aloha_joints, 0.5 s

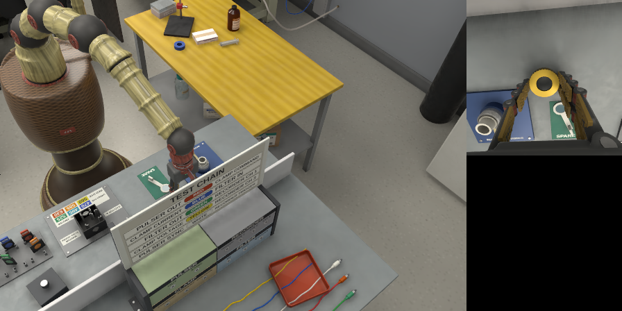R joints -23 51 18 54 0 57 -167, 740 306 31, -1 0 -100, 17 -99 0, 56. Torso joints 244. Base. Camera 1528 52 1261, -55 30 -78, 44 90 4
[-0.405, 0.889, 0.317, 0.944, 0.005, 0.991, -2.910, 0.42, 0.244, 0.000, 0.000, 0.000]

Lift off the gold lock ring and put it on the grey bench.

[-0.406, 0.902, 0.321, 0.939, 0.003, 0.979, -2.909, 0.53, 0.244, 0.000, 0.000, 0.000]
